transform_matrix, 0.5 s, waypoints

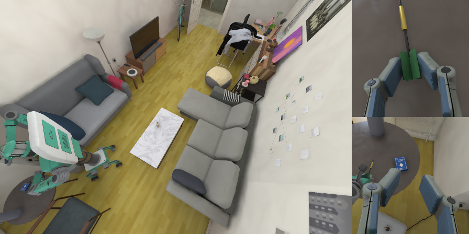R 534 -186 1020, 70 38 -60, 47 -88 -1, 28. L 583 33 613, 58 30 -76, 47 -88 0, 20. Base. Camera -856 831 2538, -30 -35 -89, -85 53 8
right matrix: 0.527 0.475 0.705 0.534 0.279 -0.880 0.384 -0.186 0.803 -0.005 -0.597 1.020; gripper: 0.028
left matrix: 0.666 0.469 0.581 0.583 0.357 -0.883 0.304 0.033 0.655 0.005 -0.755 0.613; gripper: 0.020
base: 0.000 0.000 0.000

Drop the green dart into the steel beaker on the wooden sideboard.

right matrix: 0.527 0.474 0.705 0.534 0.281 -0.880 0.382 -0.186 0.802 -0.003 -0.597 1.021
left matrix: 0.634 0.439 0.636 0.560 0.312 -0.898 0.309 0.150 0.707 0.003 -0.707 0.751; gripper: 0.000
